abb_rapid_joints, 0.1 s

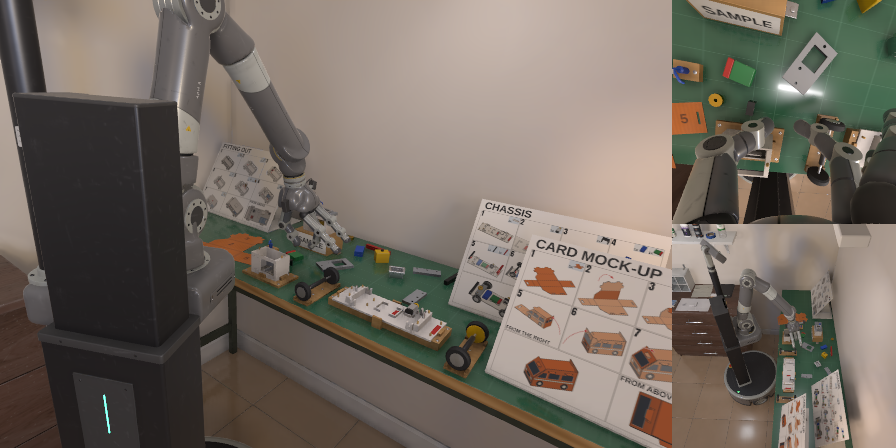R joints 6 6 -19 136 -10 31 77, 428 -183 103, 17 -13 -98, -31 -95 8, 26, tips 0 -26 176, 30 124 157, 0 24 178, -30 125 157. Torso joints 691. Base. Camera -641 -450 539, 93 15 -33, 19 -98 7
MoveAbsJ [6.0,6.2,-19.1,135.7,-9.8,30.8,76.8], vmax, fine, tool0;
g_MoveTo 26.1;
Set_thumb [0.0,-25.8,175.9];
Set_index [30.3,124.2,156.9];
Set_middle [0.0,23.6,177.8];
Set_ring [-30.3,124.8,156.7];
Set_torso [690.6];
Set_base [0.0,0.0,0.0];

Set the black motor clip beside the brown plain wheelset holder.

MoveAbsJ [-0.1,9.2,-18.2,133.6,-10.3,32.6,94.4], vmax, fine, tool0;
g_MoveTo 26.8;
Set_thumb [0.0,-26.0,175.6];
Set_index [30.3,124.3,157.4];
Set_middle [0.0,24.0,177.9];
Set_ring [-30.3,125.6,156.2];
